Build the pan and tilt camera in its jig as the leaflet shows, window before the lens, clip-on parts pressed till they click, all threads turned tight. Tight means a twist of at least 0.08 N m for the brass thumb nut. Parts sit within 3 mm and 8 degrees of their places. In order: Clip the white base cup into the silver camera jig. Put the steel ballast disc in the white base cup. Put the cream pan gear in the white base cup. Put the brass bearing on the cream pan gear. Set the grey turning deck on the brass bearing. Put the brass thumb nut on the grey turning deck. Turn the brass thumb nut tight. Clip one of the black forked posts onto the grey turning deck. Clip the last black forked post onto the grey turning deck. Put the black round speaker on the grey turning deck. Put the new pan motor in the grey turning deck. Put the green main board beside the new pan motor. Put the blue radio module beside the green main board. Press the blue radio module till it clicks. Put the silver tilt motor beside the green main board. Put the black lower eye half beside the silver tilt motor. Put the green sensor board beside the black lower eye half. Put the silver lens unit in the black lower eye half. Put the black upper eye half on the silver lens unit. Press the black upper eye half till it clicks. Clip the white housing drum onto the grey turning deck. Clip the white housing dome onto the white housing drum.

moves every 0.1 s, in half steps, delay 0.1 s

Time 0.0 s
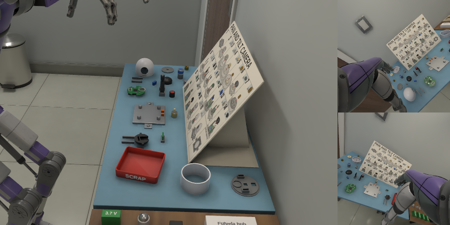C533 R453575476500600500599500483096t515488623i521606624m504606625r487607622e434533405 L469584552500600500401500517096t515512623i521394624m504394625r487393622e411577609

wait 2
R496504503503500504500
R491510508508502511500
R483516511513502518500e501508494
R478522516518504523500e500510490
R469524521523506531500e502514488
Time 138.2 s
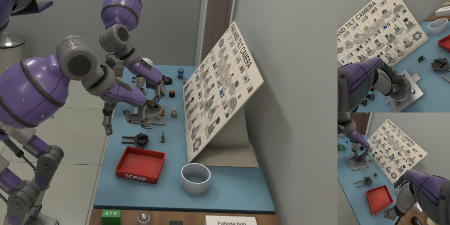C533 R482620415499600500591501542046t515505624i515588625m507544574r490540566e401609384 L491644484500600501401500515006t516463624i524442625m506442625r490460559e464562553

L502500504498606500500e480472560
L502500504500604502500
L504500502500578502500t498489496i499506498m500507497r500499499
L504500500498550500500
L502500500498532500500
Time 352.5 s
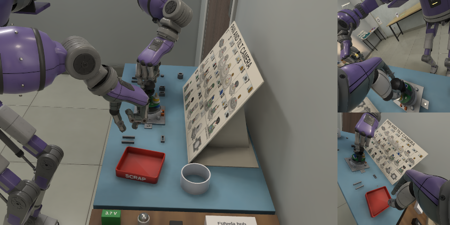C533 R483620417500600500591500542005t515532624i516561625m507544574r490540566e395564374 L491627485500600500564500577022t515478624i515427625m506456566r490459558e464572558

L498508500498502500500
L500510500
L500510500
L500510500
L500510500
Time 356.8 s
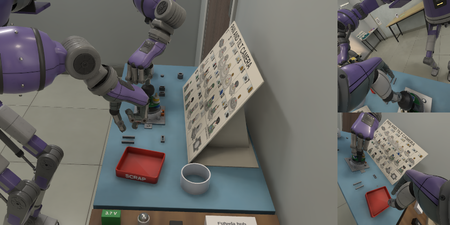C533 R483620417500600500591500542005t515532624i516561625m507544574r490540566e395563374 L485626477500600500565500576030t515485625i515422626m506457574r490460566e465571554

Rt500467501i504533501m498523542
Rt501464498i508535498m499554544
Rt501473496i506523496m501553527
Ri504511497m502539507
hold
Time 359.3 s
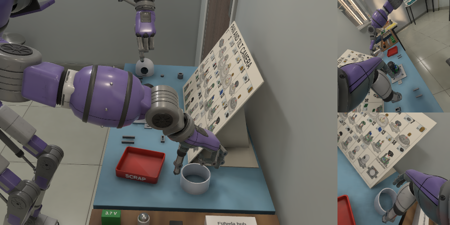C533 R525643409500600500594500534086t515496625i523597625m506597625r490540566e431578397 L483620522500600500480500598030t515485625i515422626m506457574r490460566e434565605

L498500564500464500500
L498500562500464500500
L496498564502464500500
L496498562502464502500
L498500560500466500500
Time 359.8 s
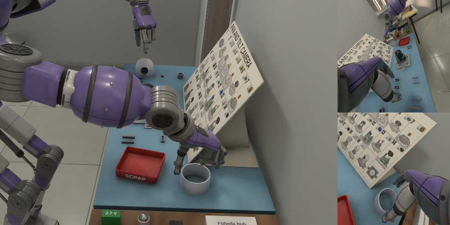C533 R525643409500600500594500534086t515496625i523597625m506597625r490540566e431578397 L482620539500600500449500586030t515485625i515422626m506457574r490460566e419570614

L498500554500468500500
L498500544500474500500
L498498534500480500500
L500500522502488500500
L500500512502494500500
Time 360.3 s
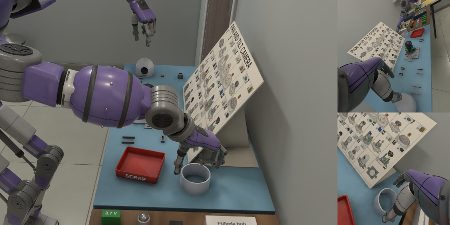C533 R525642409500600500594500534086t515496625i523597625m506597625r490540566e431578397 L481620550500600499431501572030t515485625i515422626m506457574r490460566e410573618

L500500504
hold
hold
R500512500
R498524500
R498528500
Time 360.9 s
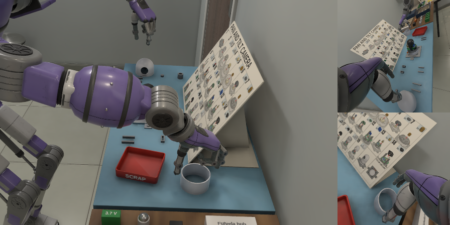C533 R525644409500600500594500534086t515496625i523597625m506597625r490540566e431580397 L481620552500600500429500571030t515485625i515422626m506457574r490460566e409573618

R500522500
R500514500
R500510500
hold
R500502500
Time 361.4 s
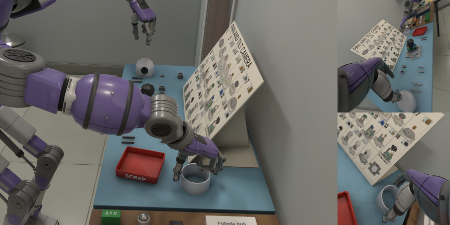C533 R525648409500600500594500534086t515496625i523597625m506597625r490540566e431582398 L481620552500600500429500571030t515485625i515422626m506457574r490460566e409573618

hold
R500500500500498500500
hold
hold
Rt500502500i500498500m500497500
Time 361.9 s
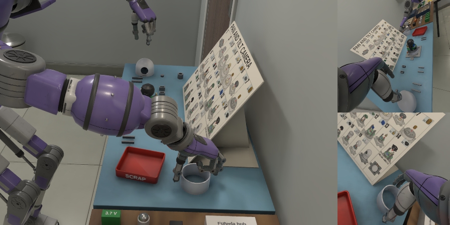C533 R525648409500600500594500535086t515496625i523597625m506597625r490540566e431582398 L481620551500600500429500571030t515485625i515422626m506457574r490460566e409573618

Rt500504500i500495500m500495500
Rt500504500m500495500
Rt500504500i500496500m500495500
Rt500504500i500495500m500495500
Rt500504500m500495500
Rt500504500i500496500m500495500
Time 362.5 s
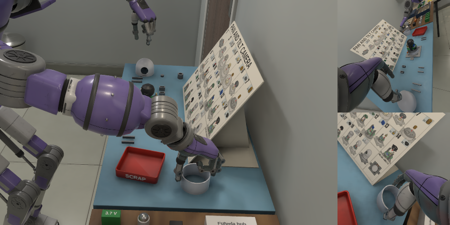C533 R525648409500600500594500535073t515502625i523590625m506590625r490540566e431582398 L481620551500600500429500571030t515485625i515422626m506457574r490460566e409573618

Rt500499500i500495500m500495500
Rt499500500i501500500m500499500
Rt500512500i500496500m500496499r500500499
Rt501525499i499492500m500492499r500500497
Rt502531497i499486500m500487498
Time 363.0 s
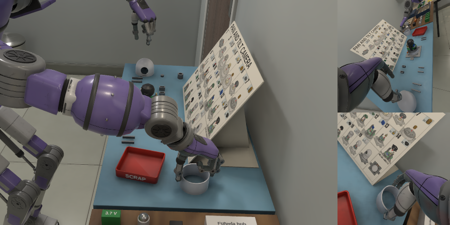C533 R525648409500600500594500535069t515503625i524587625m506587625r490540566e431582398 L481620551500600500429500571030t515485625i515422626m506457574r490460566e409573618

Ri499485499m500486498r500500497
Rt502529496i499483499m500484497r500500497
Rr500500497
Ri498484499r500500497
hold
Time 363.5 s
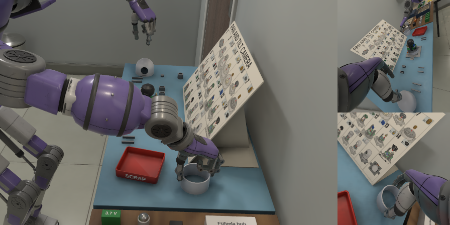C533 R525648409500600500594500535066t516506624i524586626m506586625r490540560e431582398 L481620551500600500429500571030t515485625i515422626m506457574r490460566e409573618

R500498500r500501497
R500488500
R498472500
R490454504r500501499e484466482
R478444510e476452472
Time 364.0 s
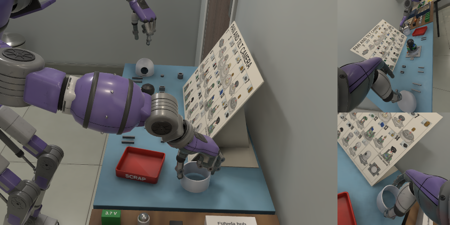C533 R525646409500600500594500535066t516506624i524587626m506586625r490541557e431581397 L481620551500600500429500571030t515485625i515422626m506457574r490460566e409573618

R456444524e460446458
R436458544502498500500t501530497r500501499e452448454
R440462568502496500500
R454466586
R468466594500496502500
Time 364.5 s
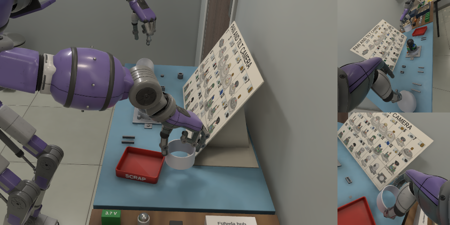C533 R513634418501600500593499536066t515506625i524586626m506586625r490543556e422568388 L481620551500600500429500571030t515485625i515422626m506457574r490460566e409573618

R470466596
R470466598500496500500e512462518
R470466598500496500500e512462520
R472468594e518466526
R470466596502496502500e518468528
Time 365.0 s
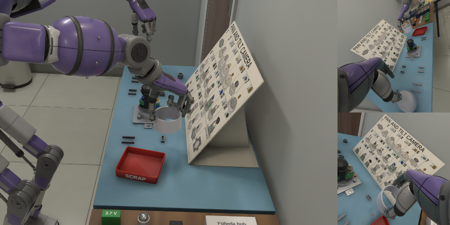C533 R504624445501600500592499539066t515506625i524586626m506586625r490543556e424556393 L481620551500600500429500571030t515485625i515422626m506457574r490460566e409573618

R472466594e520468532
R470470596500496500500e522468536
R470480596500496500500
R470490598
R474498584500498500500
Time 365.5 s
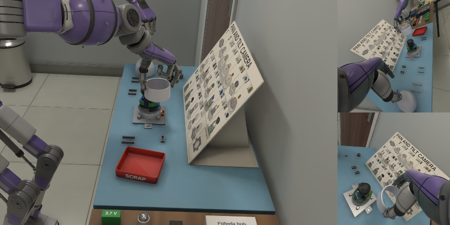C533 R497617469500600500591500542066t515506625i524586626m506586625r490543556e430550402 L481620551500600500429500571030t515485625i515422626m506457574r490460566e409573618

R478500572500496500500
R484502550e518492532
R488506532
R494510516
R498512506
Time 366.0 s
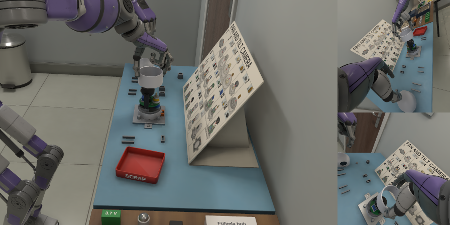C533 R492617483500600500590500543066t515506625i524586626m506586625r490543556e434548409 L481620552500600500429500571030t515485625i515422626m506457574r490460566e409573618

hold
hold
R500500500
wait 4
R504512500502500502500
R506526500
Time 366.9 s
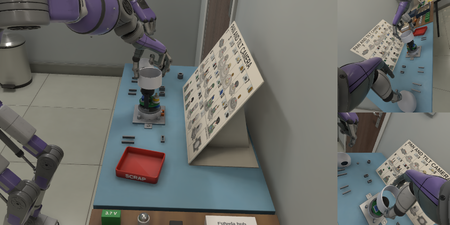C533 R492620484500600501590500543066t515506625i524586626m506586625r490543556e435550409 L481620552500600500429500571030t515485625i515422626m506457574r490460566e409573618

R504542500502500502500
R500548500
R498544500e508518504
R500534500
R500524500
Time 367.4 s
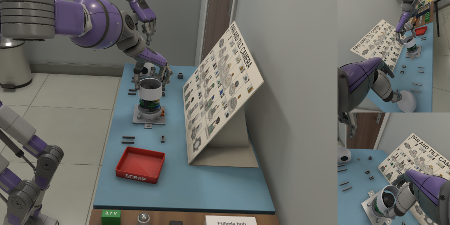C533 R492629484499600502590500543066t515506625i524586626m506586625r490543556e437555410 L481620551500600500429500571030t515485625i515422626m506457574r490460566e409573618

R500516500
hold
R500502500
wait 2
R500502500
R500506500
